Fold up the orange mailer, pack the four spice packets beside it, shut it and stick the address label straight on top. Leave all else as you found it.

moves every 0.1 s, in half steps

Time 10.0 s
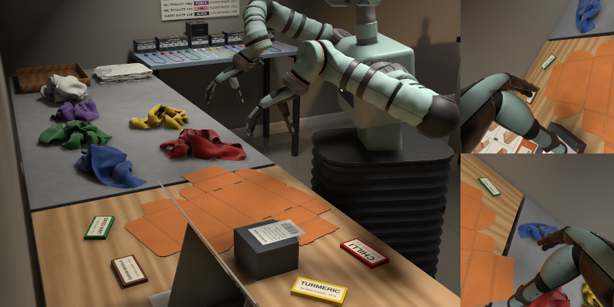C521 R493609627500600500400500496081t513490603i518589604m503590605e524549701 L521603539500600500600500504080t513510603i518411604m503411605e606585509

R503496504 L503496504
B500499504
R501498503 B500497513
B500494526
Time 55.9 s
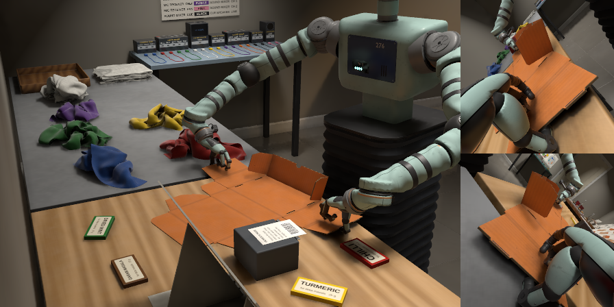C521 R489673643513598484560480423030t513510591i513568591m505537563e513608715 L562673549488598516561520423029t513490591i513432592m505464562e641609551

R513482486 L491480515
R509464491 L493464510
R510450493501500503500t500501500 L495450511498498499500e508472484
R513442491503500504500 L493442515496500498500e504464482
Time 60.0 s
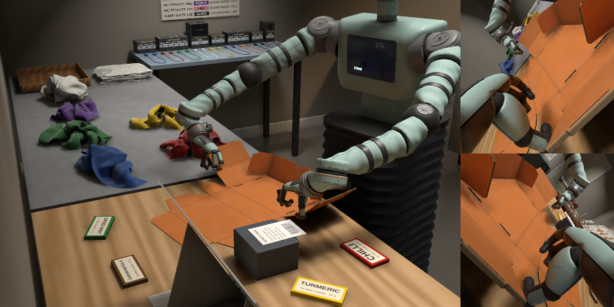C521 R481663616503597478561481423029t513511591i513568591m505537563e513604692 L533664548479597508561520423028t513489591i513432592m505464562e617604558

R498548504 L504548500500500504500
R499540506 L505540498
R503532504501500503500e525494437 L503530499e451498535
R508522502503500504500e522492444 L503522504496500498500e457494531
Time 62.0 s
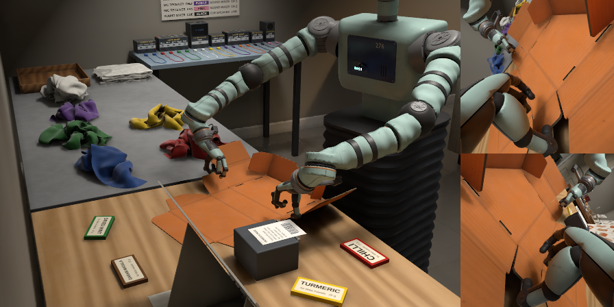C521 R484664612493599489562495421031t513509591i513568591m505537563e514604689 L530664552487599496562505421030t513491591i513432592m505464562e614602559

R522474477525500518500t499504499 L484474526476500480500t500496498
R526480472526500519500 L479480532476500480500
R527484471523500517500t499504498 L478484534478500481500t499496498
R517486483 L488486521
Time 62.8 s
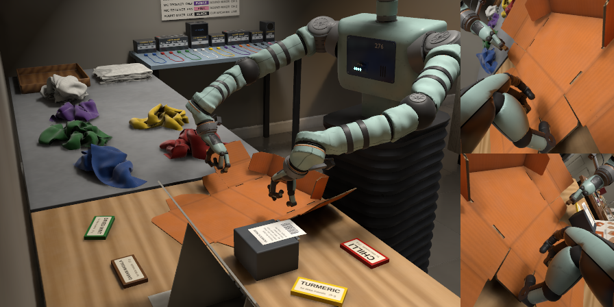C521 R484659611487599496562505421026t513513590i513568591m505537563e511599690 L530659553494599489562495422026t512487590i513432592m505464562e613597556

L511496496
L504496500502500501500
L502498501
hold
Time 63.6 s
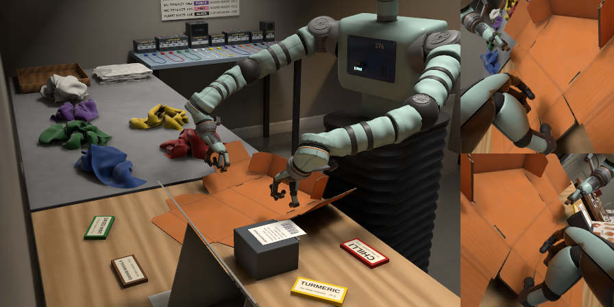C521 R485659611488599495562504421029t513511591i513568591m505537563e511600691 L530659553492599490562497421028t512489591i513432592m505464562e614597556

hold
L503496504
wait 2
Li500499501
Lt501503505i500496506m500500507
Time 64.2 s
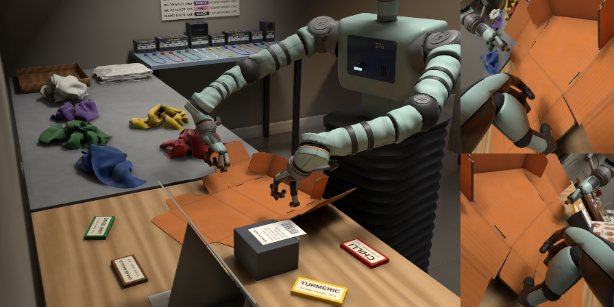C521 R485659611488599495562504421029t513511591i513568591m505537563e511600691 L531658553492599490562497421029t512489591i513431592m505464562e615597556

Lt503509511i501488512m499492525
Lt502516512i503483511m498469539
Lt500517508i504486506m499449534
Li504494502m500461518
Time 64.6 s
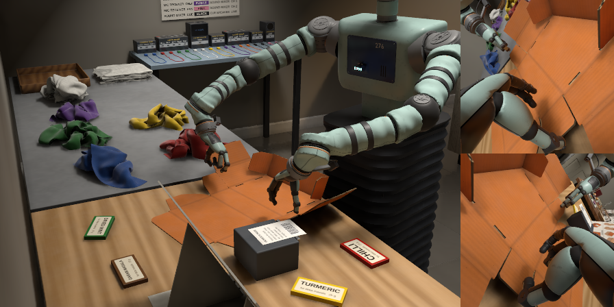C521 R485659611488599495562504421029t513511591i513568591m505537563e511600691 L530658553493599490562497421074t514507604i516412604m503427605e615597556

Lt498505500i503498500m500476502
Lt499502499m500489499
hold
hold
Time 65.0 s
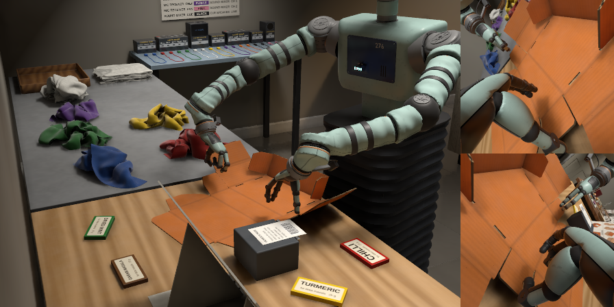C521 R485659611488599495562504421029t513511591i513568591m505537563e511600691 L530658553492599490562497421080t513510603i518411604m504411605e615597556

Rt501499503i500503504m500500503 Lt500501500
Rt502493510i501510511m499504519
Rt501486512i502517512m498522536
Rt499482509i503514508m499543537
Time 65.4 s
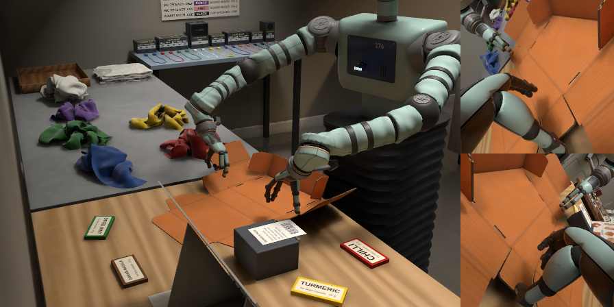C521 R485659611488599495562504421044t514504600i513579602m504541583e511600691 L530658553492599490562497421080t513511603i518411604m504410605e615597556

Rt499486503i504510502m499544522
Rt499493500m500532507
Rt500497499m500517500
Ri501500500
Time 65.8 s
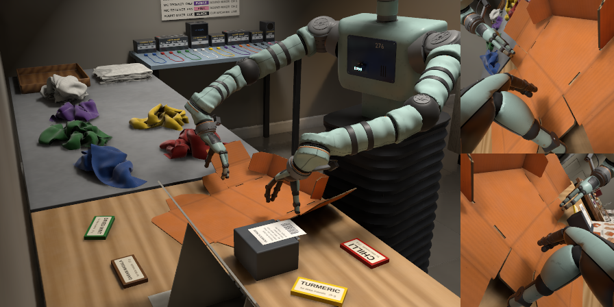C521 R485659611488599495562504421081t513490603i517589604m503588605e511600691 L530658553492599490562497421080t513511603i518411604m504410605e615597556

Rt500499500
R504498506499500497500t500509501i500496501m500495500 L505498503502500501500t500496501i500504501m500505500
R508502512497500492500t500510501i500493501 L514502504508500502500i500505501
R509504518495500487500t500508501i500493501m500495500 L517504506513500501500t500496501i500506501m500505500
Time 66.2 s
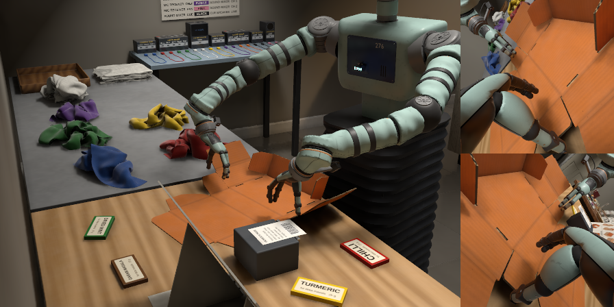C521 R485659613492600494562500421074t513498604i517583605m504585605e511601692 L532659553492599494562500421079t513507604i518416605m504415605e616598555

R507506519493500486500t500506500i500494500m500495500 L517508506514500502500t500493500i500505500m500505500
R504510515495500487500t500506500i500495500m500495500 L516512503514500502500i500504500m500505500
R503516512497500492500t500506500i500496500m500495500 L511514501510500502500i500504500m500505500
R501518507498500495500t500506500i500495500m500495500 L509518500506500501500t500495500i500504500m500505500
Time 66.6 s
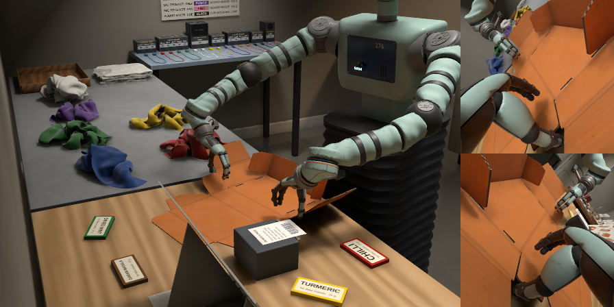C521 R486663616500600490561492421061t513504604i517577605m504579605e512603693 L534663554491600503562508422067t513500604i518422606m504420605e617602556

R499518506t500506500i500495500m500495500 L507518499t500494500i500504500m500505500
R500516504t500505500i500496500m500495500 L504516500t500494500i500504500m500505500
R504508500t500505500i500495500m500495500 L501508503t500494500i500504500m500505500
R509500495t500504500i500495500m500495500 L497500507t500494500i500504500m500505500
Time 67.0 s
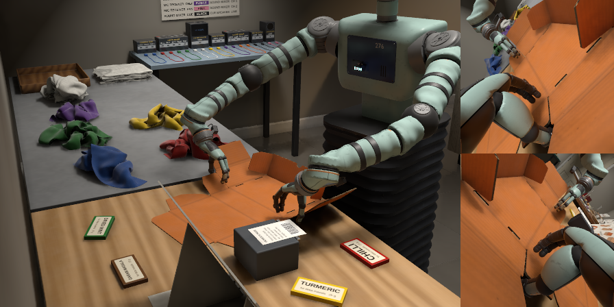C521 R486666616501600490561491422049t513510604i517571605m504573605e514605690 L534666554491599504562509422054t513493604i518427606m504427605e616604558

R511496490t500504500i500495500m500495500 L493496515t500495500i500504500m500505500
R514494489t500504500i500495500m500495500 L492494516t500495500i500504500m500505500
R514490489t500498500i500495500m500495500 L491490515t500501500i500504500m500505500
R511484490t500498500i500495500m500495500 L491484514498500499500i500504500m500505500
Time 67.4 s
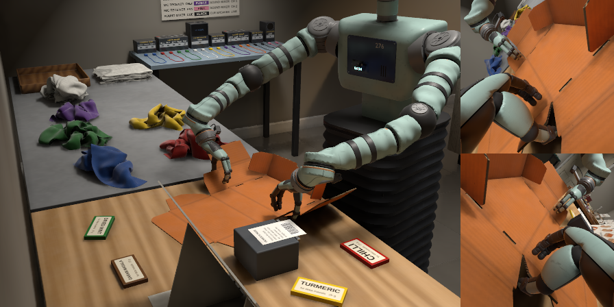C521 R488665613501600490561492421042t513511604i517565605m504567605e514605689 L532665557491600504562509422047t513492604i518432606m504433605e615604559

R511476492501500503500i500495500m500495500 L494476513i500505500m500505500
R511472492i500495500m500495500 L494472513498500499500i500505500m500505500
R511474490502500501500i500495500m500495500e494482493 L493474515498500499500i500505500m500505500
R514478489502500501500i500495500m500495500 L493478515498500499500i500506500m500505500
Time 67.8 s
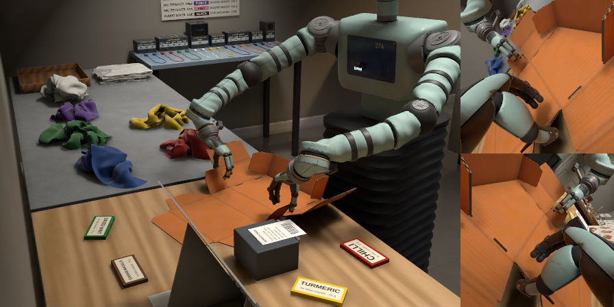C521 R490660610500600492561494421037t513510604i517559605m504561605e513603690 L530660559492600502562507422042t513493604i518438606m504439605e615601558

R514482489502500501500i500495500m500495500 L493482515498500499500i500506500m500505500e487484500
R512484488502500501500i500494500m500495500 L491486514498500499500i500506500m500505500e485486504
R512488488i500494500m500495500 L491488514498500499500i500506500m500505500
R514490489501500503500i500494500m500495500 L492490516499500497500i500506500m500505500
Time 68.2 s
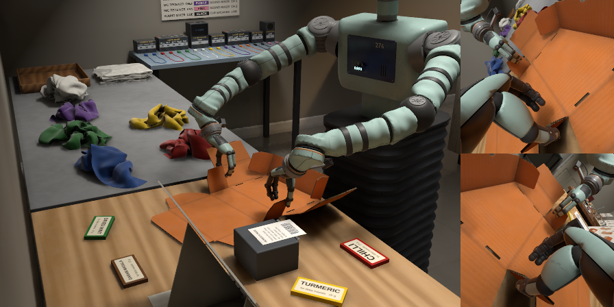C521 R492658607499600493561495421031t513509604i517552606m504555605e512601689 L528658562493600501562505422035t513493604i518445606m504445605e613599557

R514492489i500494500m500495500 L493490515i500506500m500505500
R511494492502500501500i500494500m500495500 L494492513498500499500i500506500m500505500
R507494494i500494500m500495500 L496494509i500507500m500505500
R505494498i500494500m500495500 L499496506i500507499m500505500
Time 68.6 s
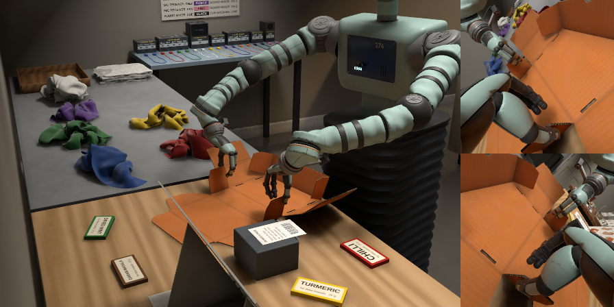C521 R494658606498600494561496421026t513509604i517546606m504549605e513600687 L527657564494600500562504422030t513493604i518451606m504450605e611598558

R504496500m500495500 Li500507499m500505500
Rm500495500 L503496504498500499500m500505500
R501496503501500503500t500507500i500497499m500499499 L502496501t500495500i500502500m500501500
R500498504503498504500t500515498i500493497m500498498 L504498497496502498500t500486499i499504498m500502498
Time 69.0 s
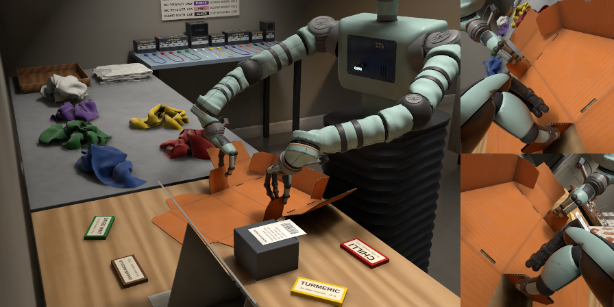C521 R494658606497600495562497421017t513511605i517539604m504544605e513600687 L526658564494600499562503421022t513492604i518458605m504455605e611598558

R498498504505498504500t501525495i499488494m500496497 L505498498495502497500t501476497i499510495m500504497
R498498504t502530491i498485491m500493496 L505498498t502469492i498515491m500508495
R500496504502500501500t502522493 L504498497498500499500
R503496504t502523492i498485491m500492498 Lt502479492i498514493m500509497
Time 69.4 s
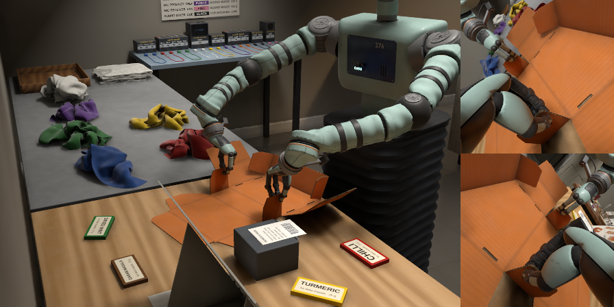C521 R493658606496600497562500422000t513525603i517535603m504537601e513600687 L527658563496600497561500421000t514474602i517464602m504463601e611597558

Ri497484490 Li497515492
Rt502522492i497483489m501494499 Lt502479493i497517491m500507499
Rt503525490m501493498 Lt502477491
Lt502474490m500506498
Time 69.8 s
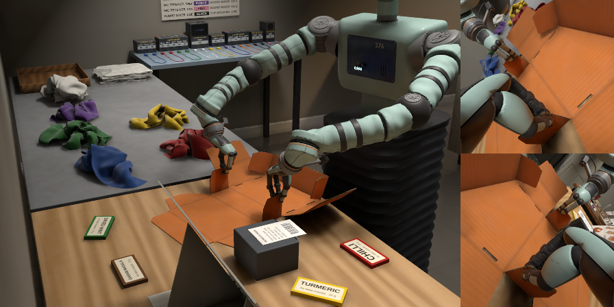C521 R493658606496600497562500422000t513524603i517534602m504534602e513600687 L527658563496600497561500421000t513476603i517467602m504466602e610597559

hold
L503496504
hold
Rt503527489i497486490
R504498502499500502500
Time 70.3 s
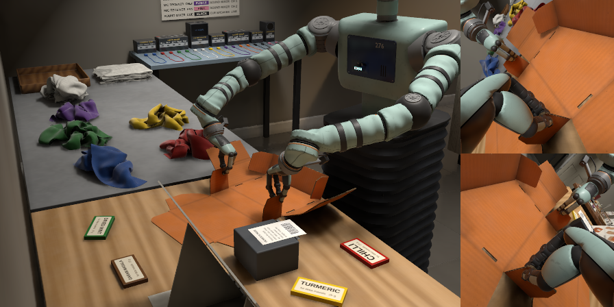C521 R493658606496600497562500422000t513524604i517533602m504534603e513600687 L527658563496600497561500421000t513476604i517467602m504466603e611597558

R503502504497500505500i497486491m501494496 L504502502496502505500
R505504504494498508500 L505504503493502510500t503473489i498513491m501506496
R508502506490500513500 L508502506490500513500
R511502510486502516500 L513504510489498515500
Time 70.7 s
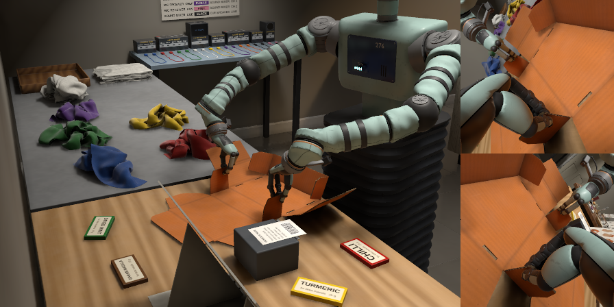C521 R494658607488599491562500422000t513524604i517533602m504534603e512601691 L528658563488599490561500421000t513476604i517467602m504466603e614598556

R517502515485502517500 L517502515487498518500
R521504516485502517500 L520502518484498519500
R524506515484502519500 L522504519484498519500
R523504513486502516500 L518504517490498517500
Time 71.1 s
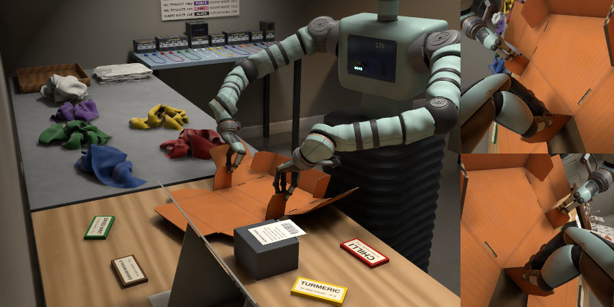C521 R497658609475595482561501421000t513524604i517533602m504534603e510603703 L531658566476595480562499422000t513476604i517467602m504466603e624599551

R514504509492500507500m501493495 L510504511495500511500i498513492
L505504504
hold
Lm501507495
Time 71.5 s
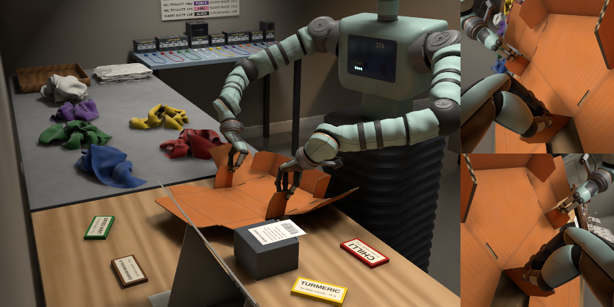C521 R498658610472593478561500421000t513524604i517533602m504534602e511603706 L532658567472593478562500422000t513476604i517467602m504466603e627599550

R506504505498502499500 L506504505503498499500
R516506512499504497500 L516506514503494499500e509498495
R525508518500508496500 L524508520504492500500e514498493
R528512520501510494500t504527490m501492495 L527510523507492499500
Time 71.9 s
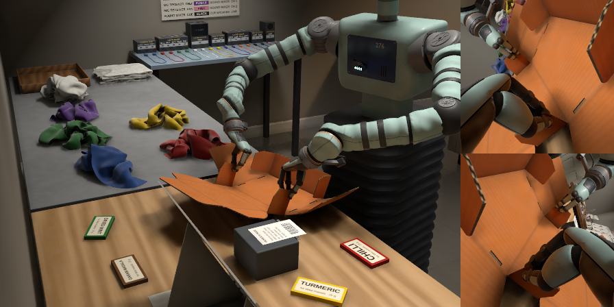C521 R501659612472594479557499418000t512524604i517533602m504534602e510604709 L535658570473594479566502425000t512476604i517467602m504466602e629598549

R528514520502512490500 L527514523509488495500
R526522519505516485500 L523522522512484492500
R525528514507522481500t506527489i498487492m501491494 L519526522518480491500
R523528508505528480500 L513528519518472491500
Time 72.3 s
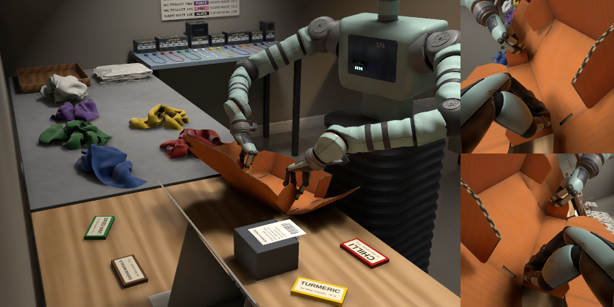C521 R506661615478596484548496412000t510524604i517532602m504535603e511605712 L539661574479596483573504432000t510476603i517467602m504465603e632599549

R518526499501534483500 L502526519516466494500t507474490i498512493m501509495
R512520488498542486500 L491520515513458500500
R507514479494546489500t509527489i498489493m501490493 L482514514512452503500t508474490m501510494
R503510475493548490500 L476508509511450505500
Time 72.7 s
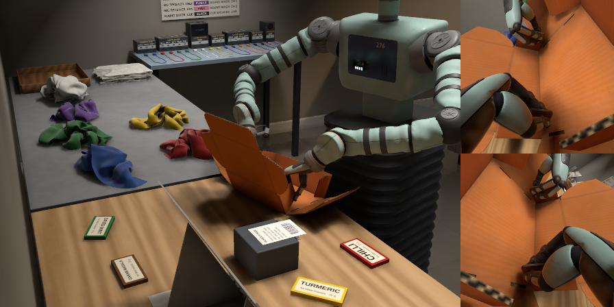C521 R510665612484598488515490402000t509524603i517533602m504535603e514610712 L537665578484598488592510462000t510475603i517466602m504464604e632606551

R501510474493550492500 L475508506510450507500t509475490m501511492
R500510476492550494500t510526490i498488492m501488492 L476508504507450508500
R497508479489550495500 L478508501507450508500
R494508480488550497500 L478506499507452510500
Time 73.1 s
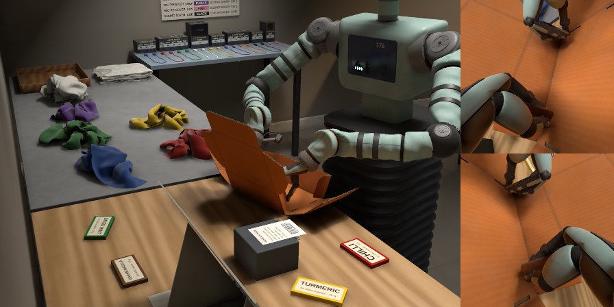C521 R509666607484598488478484404000t509525603i517534602m504536604e521621709 L532666578484598488599516498000t510475603i517466602m504463604e632618560

R493508481490546498500t511526490m502487491 L480506500507454510500
R494508484490544498500 L483508499507456510500t511474490m501513491
R494506489490536498500 L488506497505464509500
R498504495495520497500 L494502499502480505500
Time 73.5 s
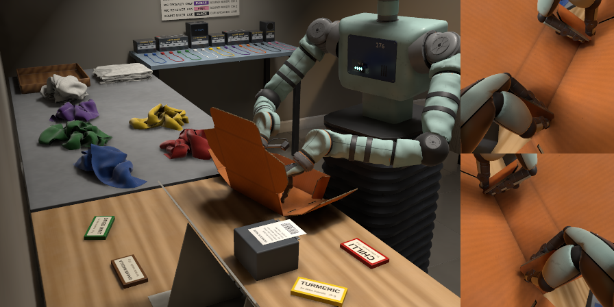C521 R508667604482598487452480415000t509525603i517534602m503536604e530630704 L528667578483598486595520526000t509475603i517466602m504463604e629627569

R500502500t513526490m502486490 Lt513474489
L502500501
hold
Lt514474489m502514490
hold
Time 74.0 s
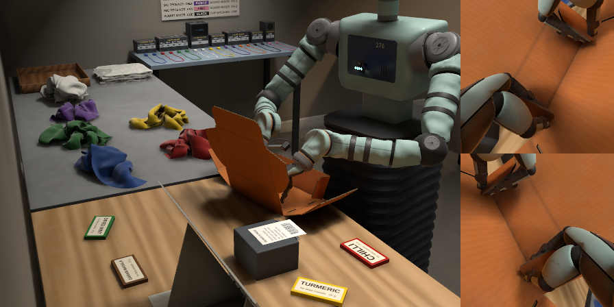C521 R508667604482598487451480415000t509525603i517534602m504536604e531631703 L528667578483598485594520527000t509475603i517466602m504463604e629628570

Rt514526490m502485489
Lt515474489
hold
hold
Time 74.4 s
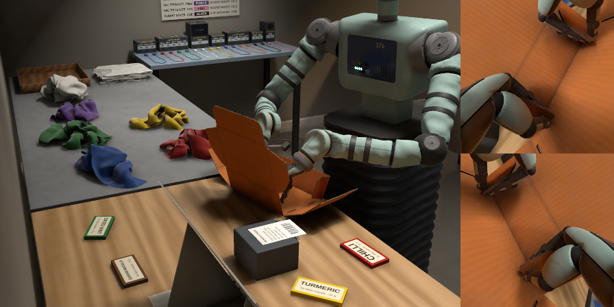C521 R508667604482598487451480415000t510524603i517534602m504536604e531631703 L528667578483598486594520527000t509475603i517466602m503463604e629628570

R506496511501480503500 L511496501498520499500
R510494520506458505500 L522494501495542496500t516474489m502515489
R509494524509448504500t514526489i498487492m502484488 L526492501494552493500
R508494526509448504500 L526494501494552493500
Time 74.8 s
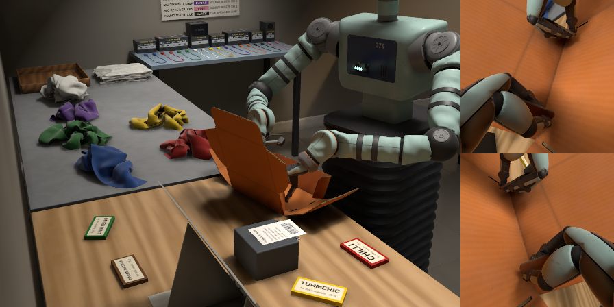C521 R510666607482598487480483403000t511525604i517534602m504536604e524624708 L532666578483598486599516496000t512475603i517466602m504463604e632621562

R503496526509448504500 L526494501493552492500e505436447
R501498527510448507500 L527496499492552494500e500432452
R496498531508448511500 L529498494489552495500
R493498534506450511500 L531498490486552496500
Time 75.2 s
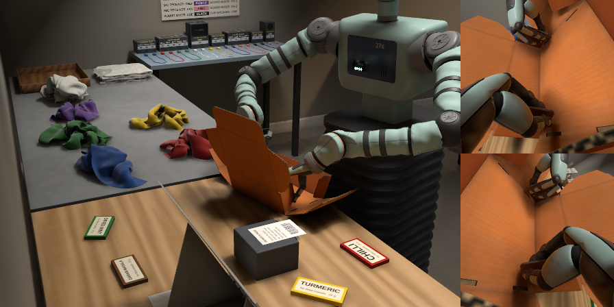C521 R510666613481597486520490403000t513524604i517534602m504536604e514611713 L538666578482597485590510457000t513475604i517466602m504464604e633607552

R493498530506452511500 L527498488487550499500
R495500524503454512500 L523498489487544499500
R498502519499470511500 L516504494490526502500
R500506513498488508500 L511512501493510506500
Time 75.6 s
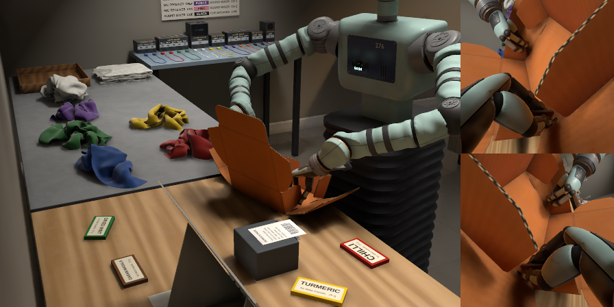C521 R509667617476595481546494412000t513524604i517533602m504535603e511604714 L541667576476595482575506435000t513476604i517467602m504464603e633598548

R503512508497494507500t512526489i498489493 L510520502495502506500
R504512506497496507500 L507526503495500506500
R503508504 L504520502
R501502503
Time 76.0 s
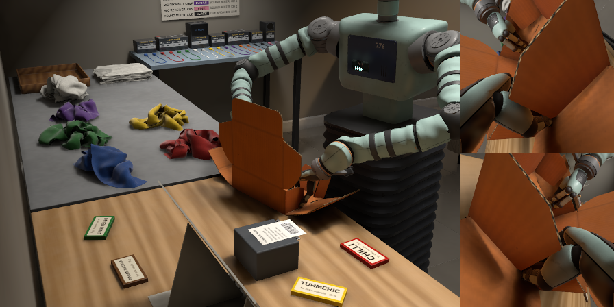C521 R509669618473594479549494413000t513524604i517533602m504535603e511605716 L542669576473594479575507434000t513476604i517467602m504465603e634602549

hold
hold
Rt510522492i498491495m502488490 Li498511493m502514489
Rt504508498i499497498m501495497
Rt500499500i500501500m500501500
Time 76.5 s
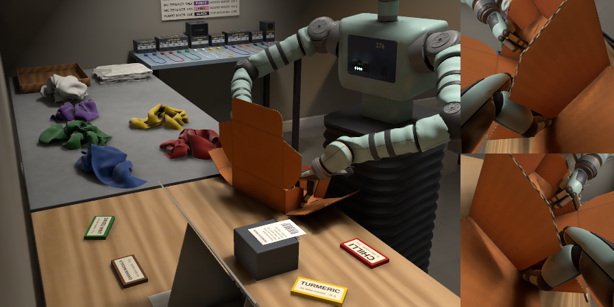C521 R510669618473594479549494413000t512524604i517534602m503536603e511605716 L542669576473594479575507434000t513476604i517467602m504465603e634602549

Rt500499500
Rt501498500i500501501m500502500
Rt501498500i500501501m500502500
Rt501495500i500506501m500506500
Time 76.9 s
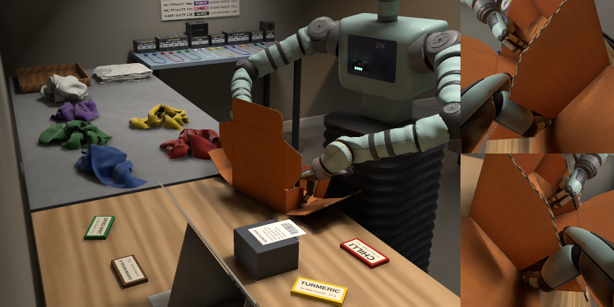C521 R509669619473594479549494413003t512523604i517537604m503539604e511605716 L542670576473594479575506434000t513476604i517467602m504465603e634602549

Rt501490500i501518501m500517500
Rt501489501i501518501m500515501 Li498510494
Rt501490501m500512501
Rt501492501i500508500m500505501
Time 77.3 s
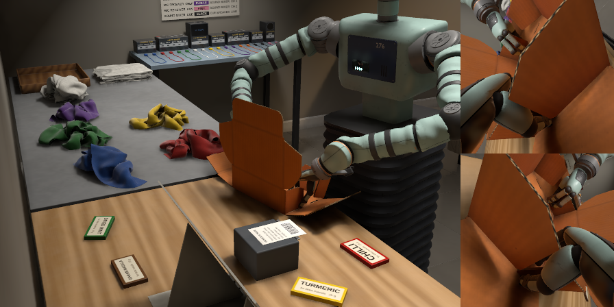C521 R509669618473594479548494413025t512516604i518553605m503554604e511605716 L542670576473594479575507434000t513476604i517467602m504465603e634602549

Rt501493501
hold
R499498502501494503500
R496496503503488504500t502497500e492484494
